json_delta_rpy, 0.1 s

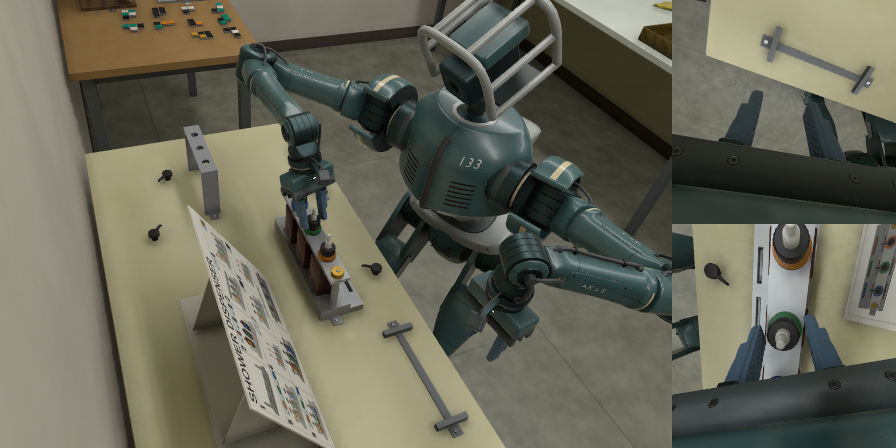R 340 -158 165, 4 29 -96, 99 -13 0, 41. L 400 291 231, 0 -1 -100, -30 -95 0, 44. Base. Camera 1009 406 995, -58 -43 -69, -67 74 9

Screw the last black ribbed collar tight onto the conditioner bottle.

{"right": {"position": {"x": -0.3, "y": 0.2, "z": -0.3}, "rotation": {"roll": -1.8, "pitch": -0.2, "yaw": 6.5}}}
